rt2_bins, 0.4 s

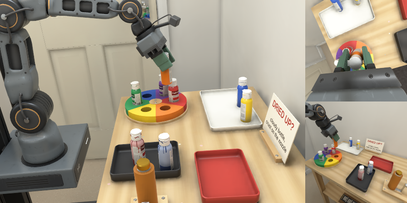R 508 -9 180, 50 -12 -86, -24 -97 -1, 33. Base. Camera 474 -928 492, -2 90 -43, 100 -2 -9

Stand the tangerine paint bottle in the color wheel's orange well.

0 118 123 85 128 129 123 180 128 128 128
